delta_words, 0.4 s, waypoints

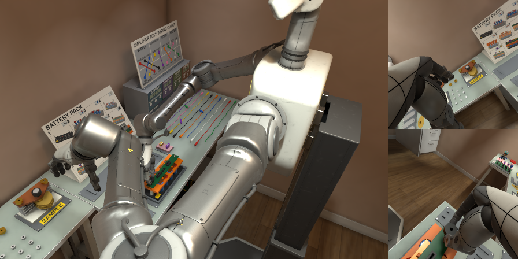R -130 892 793, 18 98 -3, -21 1 -98, 11, tips 15 32 134, 16 69 135, 7 48 68, -11 46 60. L -274 590 522, 0 100 0, 89 0 -46, 104, tips 9 10 133, 25 -112 135, 7 -113 135, -11 -113 131. Base. Camera 1013, 3 62 79, 100 -5 0

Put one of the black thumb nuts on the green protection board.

R left 1 down 11 away 1 close 11t498511497i502489497m500500500r500499501 B500500500
